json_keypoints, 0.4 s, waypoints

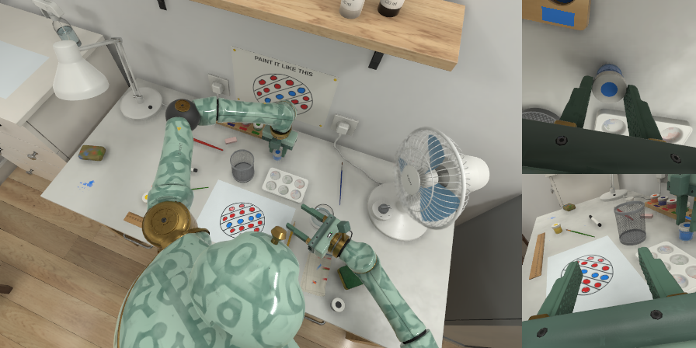R 418 118 880, -22 96 -17, 97 23 1, 64. L 553 370 793, 0 0 -100, 47 -88 0, 37. Base. Camera 156 -31 1700, 29 36 -89, 79 -61 1
{"right": {"points": [445.2, 3.2, 900.6, 377.2, 108.7, 879.6, 459.3, 128.0, 880.4]}, "left": {"points": [553.7, 369.1, 913.4, 566.7, 344.6, 793.3, 539.8, 394.5, 793.5]}, "base": [0.0, 0.0, 0.000]}

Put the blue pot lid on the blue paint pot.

{"right": {"points": [445.9, 3.5, 900.3, 377.8, 108.9, 879.3, 459.9, 128.3, 880.1]}, "left": {"points": [555.3, 370.2, 909.8, 546.0, 348.3, 789.9, 562.0, 392.1, 789.7]}}
